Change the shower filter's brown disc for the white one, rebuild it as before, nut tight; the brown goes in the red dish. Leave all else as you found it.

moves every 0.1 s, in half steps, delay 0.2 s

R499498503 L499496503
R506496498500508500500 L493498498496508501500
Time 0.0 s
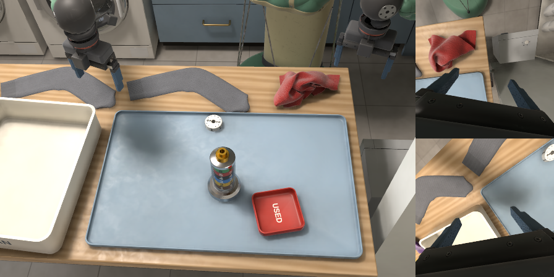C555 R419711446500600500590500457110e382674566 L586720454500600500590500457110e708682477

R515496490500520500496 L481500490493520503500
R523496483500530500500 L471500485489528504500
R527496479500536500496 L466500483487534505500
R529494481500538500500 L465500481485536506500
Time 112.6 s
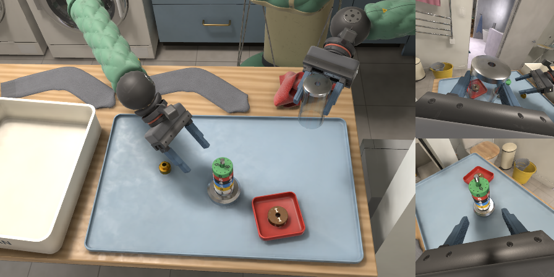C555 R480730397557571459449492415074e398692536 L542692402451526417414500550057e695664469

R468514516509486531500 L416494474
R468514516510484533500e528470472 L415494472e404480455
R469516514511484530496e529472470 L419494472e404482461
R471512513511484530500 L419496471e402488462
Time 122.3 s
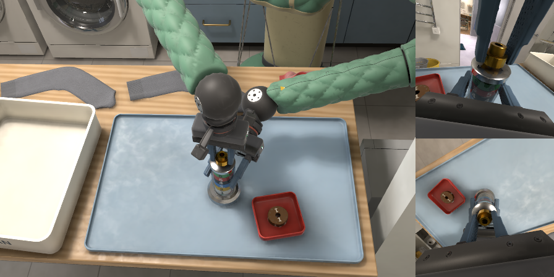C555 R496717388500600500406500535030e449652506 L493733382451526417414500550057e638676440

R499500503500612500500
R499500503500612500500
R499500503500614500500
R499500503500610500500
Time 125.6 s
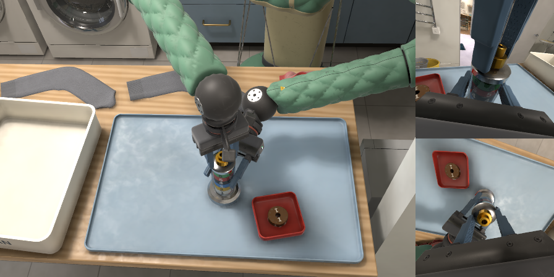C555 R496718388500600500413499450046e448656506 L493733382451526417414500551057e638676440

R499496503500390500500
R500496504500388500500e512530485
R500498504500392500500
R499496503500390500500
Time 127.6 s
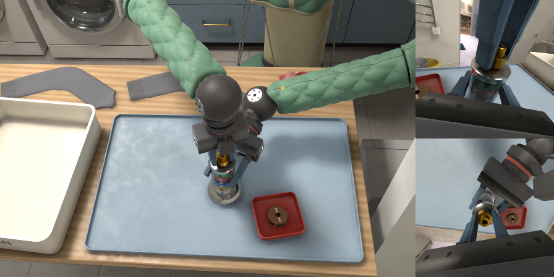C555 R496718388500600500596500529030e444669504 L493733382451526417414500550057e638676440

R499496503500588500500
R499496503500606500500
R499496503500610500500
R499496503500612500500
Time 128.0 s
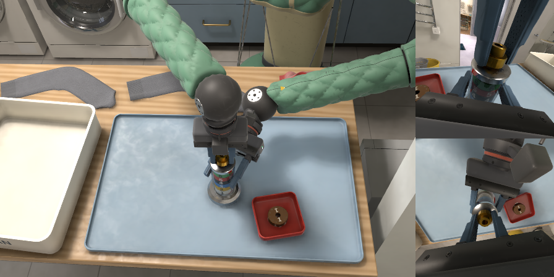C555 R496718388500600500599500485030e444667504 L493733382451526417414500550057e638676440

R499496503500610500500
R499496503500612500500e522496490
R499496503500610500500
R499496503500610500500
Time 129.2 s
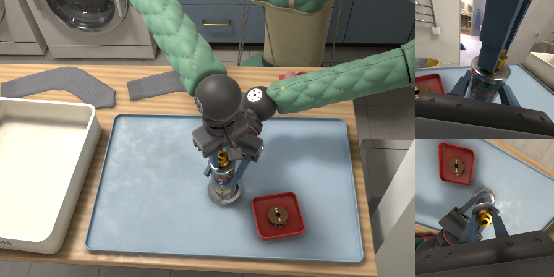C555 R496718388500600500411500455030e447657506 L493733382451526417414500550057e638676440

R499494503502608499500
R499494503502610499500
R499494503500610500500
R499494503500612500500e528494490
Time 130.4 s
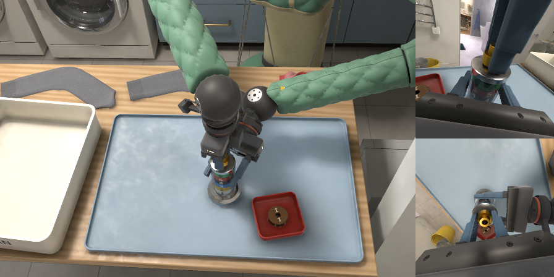C555 R496718388500600500546500589030e456643508 L493733382451526417414500550057e638676440

R499494503500522500500
hold
hold
R499494503500498500516
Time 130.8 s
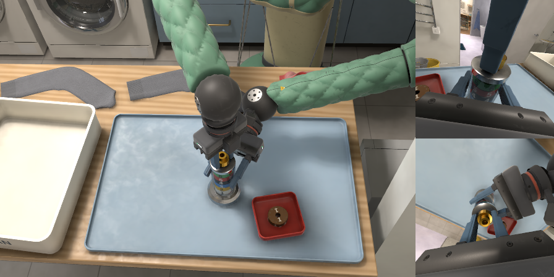C555 R496718388500600500576500565030e458639508 L493733382451526417414500550057e638676440

hold
hold
R500498504500500500500
R499498503500492500500
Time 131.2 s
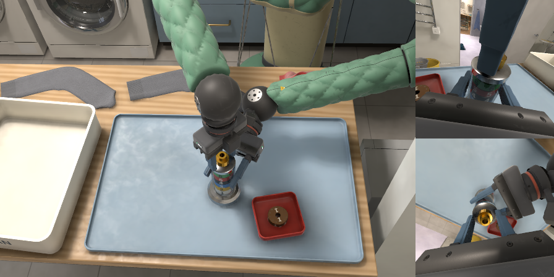C555 R496718387500600500576500565046e458639508 L493733382451526417414500550057e638676440

R499496503500454500500
R500498504500412500500
R498498505500392500500
R499496503500388500500
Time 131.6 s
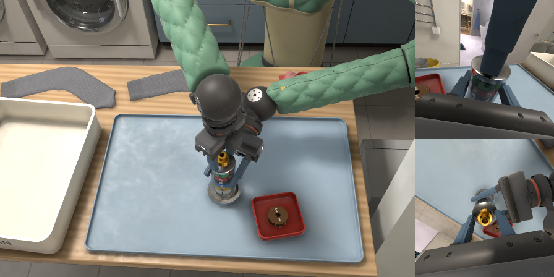C555 R496718387500600500559500581046e458640508 L493733382451526417414500550057e638676440

R499496503500390500500
R499498503500388500500e499542485
R500498504500392500500
R501496504499392498500
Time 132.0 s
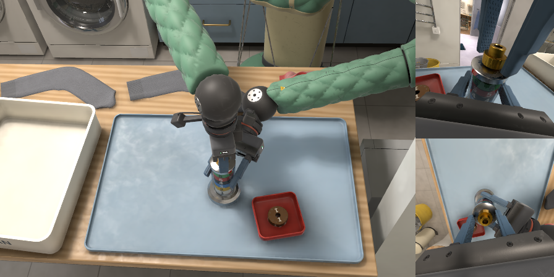C555 R496718387500600500478500598046e453646507 L493733382451526417414500551057e638676440

R499496503499390498500
R497498503498390501500
R499498503498390501500e505536485
R501496504500390500500
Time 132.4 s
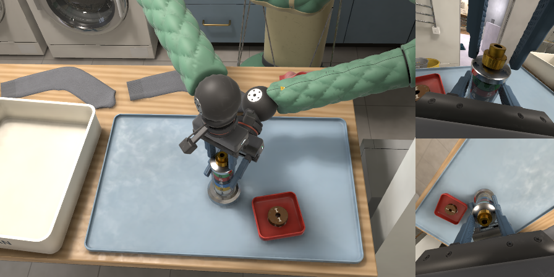C555 R496718387500600500413500549046e450651507 L493733382451526417414500551057e638676440

R501496504500392500500
R499498503500388500500
R497498503500390500500
R500498504500390500500e510530486
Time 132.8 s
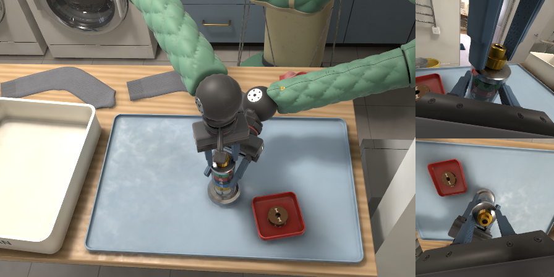C555 R496718387500600500405500469046e448656506 L493733382451526417414500550057e638676440

R499496503499390498500
R499494503499390498500
R499498503500390500500
R500498504500390500500
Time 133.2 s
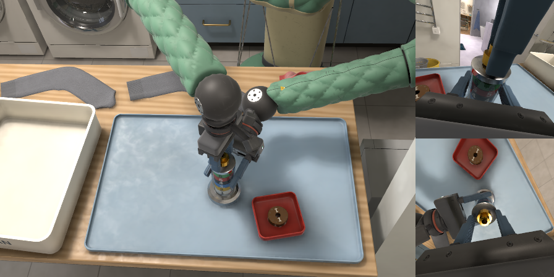C555 R496718387500600500460500409046e446659506 L493733382451526417414500550057e638676440

R499498503500388500500
R499496503500390500500
R500496504500388500500e514526486
R500498504500388500500
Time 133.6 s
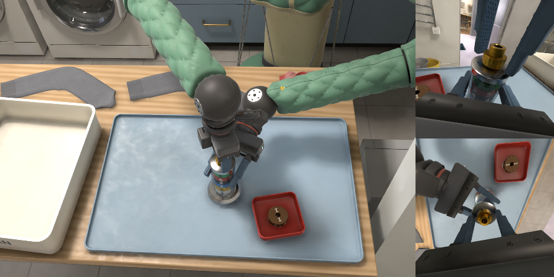C555 R496718387500600500541500409046e445664505 L493733382451526417414500550057e638676440

R499496503498390501500
R499498503500388500500
R499496503500390500500
R501498504500396500500e517520487
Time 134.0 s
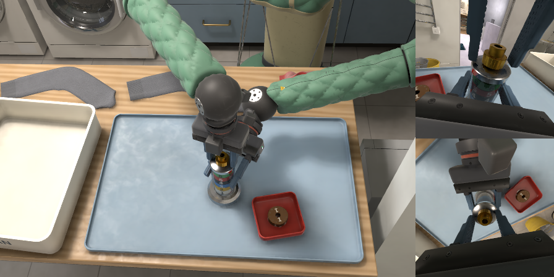C555 R496718387500600500595500469046e444666504 L493733382451526417414500550057e638676440

R500498504500436500500
R499496503500478500500
hold
R499498503500500500460
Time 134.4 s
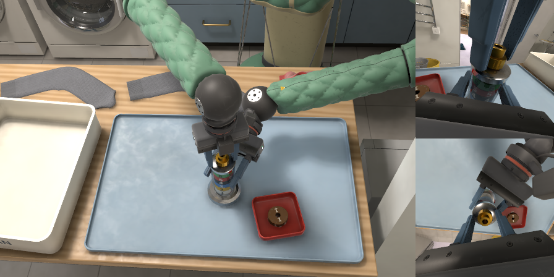C555 R496718388500600500596500528046e444668504 L493733382451526417414500550057e638676440

R500496504500500500460
R500496504500500500460
R499496503499500498469
R499496503499508498500
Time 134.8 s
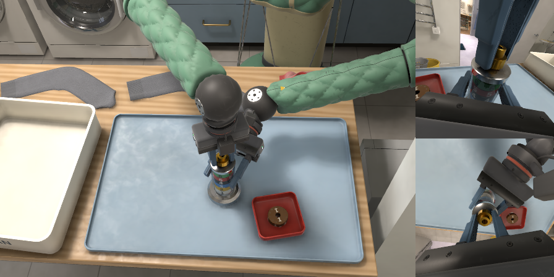C555 R496718388500600500596500529031e444668504 L493733382451526417414500550057e638676440

R499496503500548500500
R499496503500588500500
R499496503500608500500
R499496503500610500500
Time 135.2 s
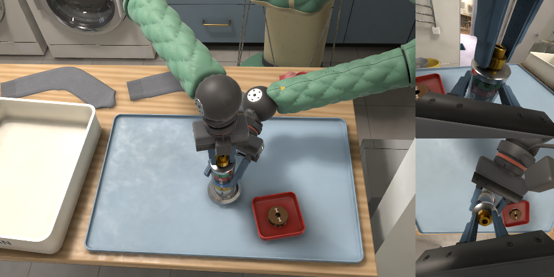C555 R496718388500600500600500505031e444668504 L493733382451526417414500550057e638676440

R499496503500612500500e521496492
R499496503500610500500
R499496503500610500500
R499496503500612500500
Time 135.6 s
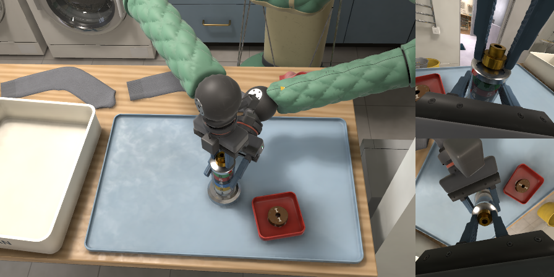C555 R496718388500600500571500430031e445665505 L493733382451526417414500550057e638676440

R499496503500612500500
R499496503500610500500
R499496503500610500500e524496489
R499496503500610500500
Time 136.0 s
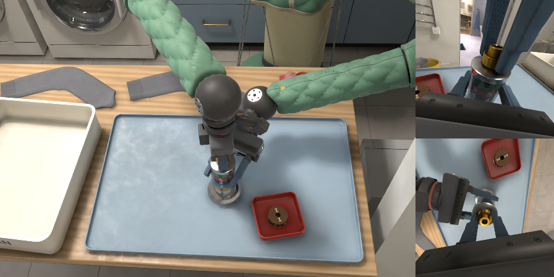C555 R496718388500600500495500400031e445662505 L493733382451526417414500550057e638676440

R499496503500610500500
R499494503500610500500
R499494503500610500500
R499494503500610500500e524496491
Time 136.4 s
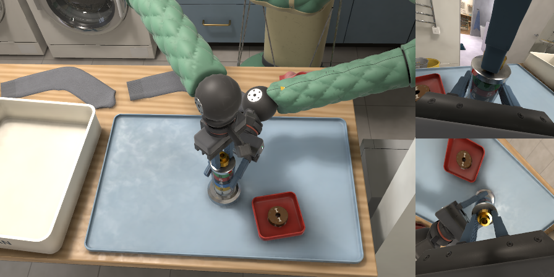C555 R496718388500600500422500437031e446659506 L493733382451526417414500550057e638676440

R499494503500612500500
R499494503500612500500
R499494503500610500500
R499494503500610500500e529496487
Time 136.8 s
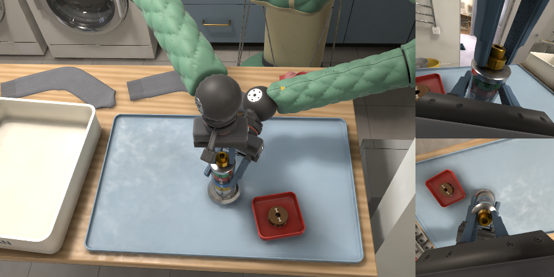C555 R496718388500600500401500516031e448654506 L493733382451526417414500550057e638676440

R499494503500612500500
R499494503500610500500
R499494503500612500500
R499494503500610500500e532496488
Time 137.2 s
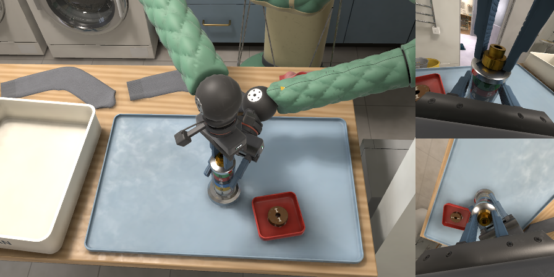C555 R496718388500600500446500584031e451650507 L493733382451526417414500550057e638676440

R499494503500608500500
R499494503500610500500
R499494503500610500500
R499494503500602500500
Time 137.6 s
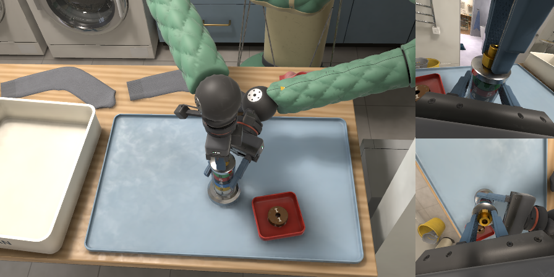C555 R496718388500600500526500597031e454645508 L493733382451526417414500550057e638676440

R499494503500564500500
R499494503500522500500
hold
hold
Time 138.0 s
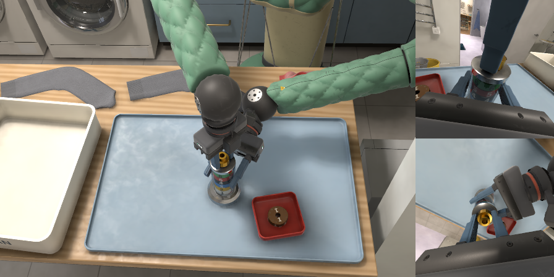C555 R496718388500600500576500565031e457641508 L493733382451526417414500550057e638676440

R499494503500498500515
hold
hold
hold
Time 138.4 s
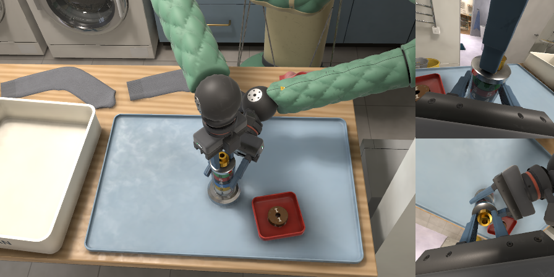C555 R496718387500600500576500565041e457640508 L493733382451526417414500550057e638676440

hold
hold
R500500504500492500500
R499500503500454500500
R497498503500414500500e499540481
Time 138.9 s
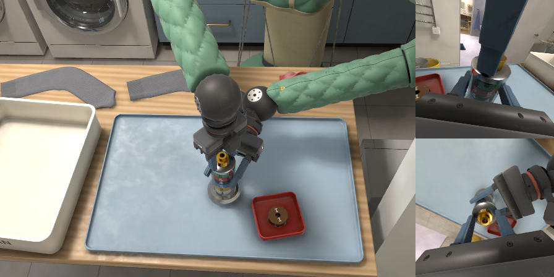C555 R496718387500600500575500566046e458640508 L493733382451526417414500550057e638676440

R497498503500394500500
R500498504500390500500
R500498504500388500500
R499496503498388501500
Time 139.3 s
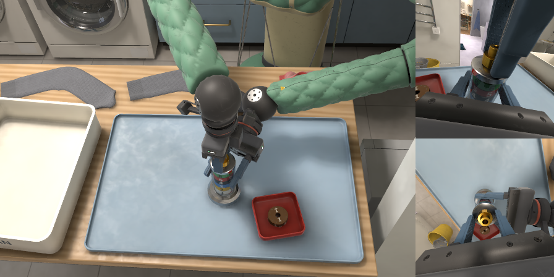C555 R496718388500600500521500598046e455644508 L493733382451526417414500550057e638676440

R499498503498390501500
R501496502500392500500
R500496504500390500500e504538483
R500498504500392500500
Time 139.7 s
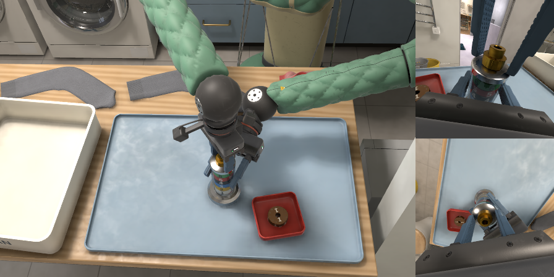C555 R496718387500600500440500580046e451649507 L493733382451526417414500550057e638676440

R499496503499388498500
R499498503499390498500
R497498503500388500500
R500496504500390500500e511532483
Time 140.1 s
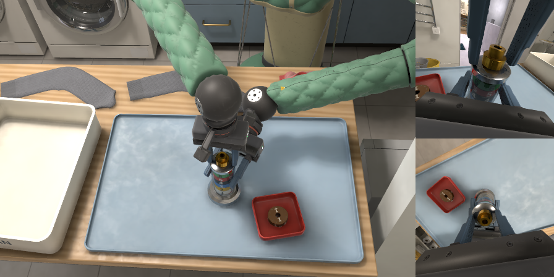C555 R496718387500600500401500510046e449654506 L493733382451526417414500550057e638676440

R501496504500388500500
R499498503500390500500
R499498503500388500500
R499496503499388498500
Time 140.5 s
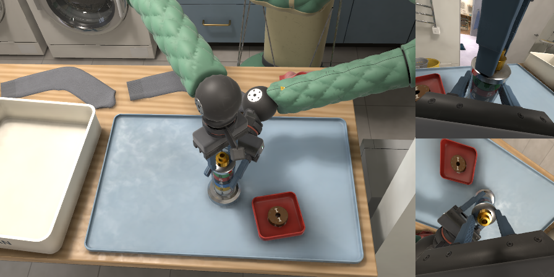C555 R496718388500600500426500433046e447658506 L493733382451526417414500550057e638676440

R500496504499390498500
R497498503498390501500e510526488
R499496503498392501500
R501496502500390500500
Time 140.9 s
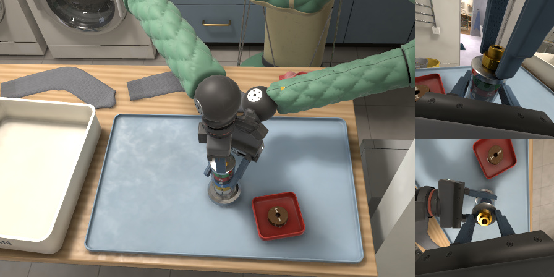C555 R496718388500600500501500400046e445663505 L493733382451526417414500550057e638676440

R499498503500390500500
R500498504500390500500
R500496504500392500500
R500498504500390500500e517518487
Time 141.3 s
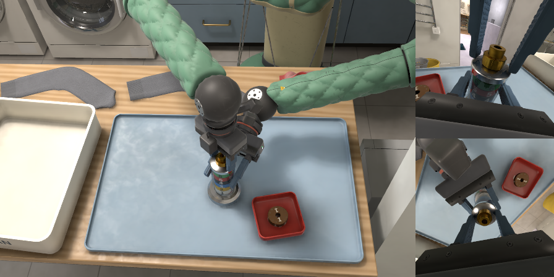C555 R496718387500600500575500434046e444666505 L493733382451526417414500550057e638676440

R499498503500388500500
R499496503500398500500
R499498503500434500500
hold
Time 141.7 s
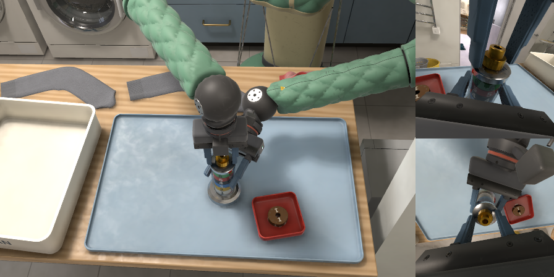C555 R496718387500600500599500510046e444667504 L493733382451526417414500550057e638676440

hold
R501496504500500500460
R501496504500500500460
R499496503500500500460
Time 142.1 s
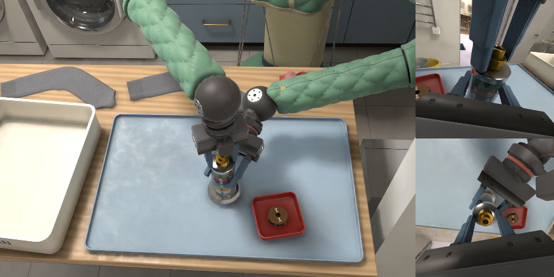C555 R496719387500600500596500529046e444669504 L493733382451526417414500550057e638676440

R497496503500500500490
R497496503498508501490
R497496503500548500490
R497496503500588500500
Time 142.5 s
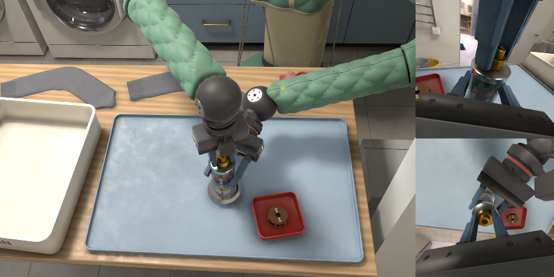C555 R496718388500600500596500528031e444669504 L493733382451526417414500550057e638676440

R499496503500608500500
R499496503500610500500
R499496503500612500500
R499496503500610500500e522496490
